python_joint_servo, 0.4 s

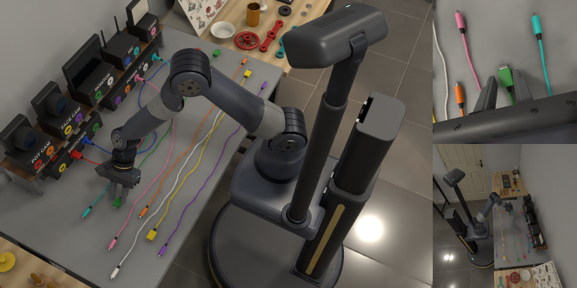R joints -29 52 87 47 38 -101, 465 338 27, -3 50 -87, 100 5 -1, 28. Torso joints 488. Base. Camera -123 783 1320, 26 -50 -83, -88 -47 0
arm.servo_j([-0.502, 0.902, 1.511, 0.824, 0.660, -1.764])
arm.gripper.move(0.028)
torso.move(0.488)
base.move(0.000, 0.000, 0.000)

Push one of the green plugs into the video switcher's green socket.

arm.servo_j([-0.502, 0.929, 1.508, 0.848, 0.644, -1.793])
